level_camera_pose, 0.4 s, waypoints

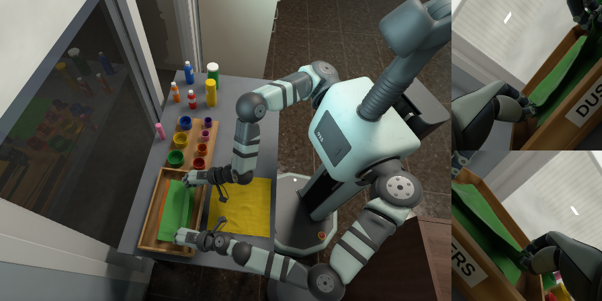R -131 930 374, -43 90 4, -90 -43 6, 0, tips 13 39 102, 17 47 105, 3 47 104, -11 43 103. L -149 932 182, -41 91 9, 89 42 -18, 0, tips 13 -34 105, 18 -42 105, 5 -38 105, -10 -38 102. Base. Camera 971, 1 87 50, 100 -1 0
R467733343457590504410457506000t500500500i500500500m500500500r500500500 L463733296459591509589542482000t500500500i500500500m500500500r500500500 B500500500

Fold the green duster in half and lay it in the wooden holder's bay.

R468734343459591504409459506000t502511495i500489496m500498499r500501500 L464734295458591509589542482000t501479490i499514494m499506496 B499500500
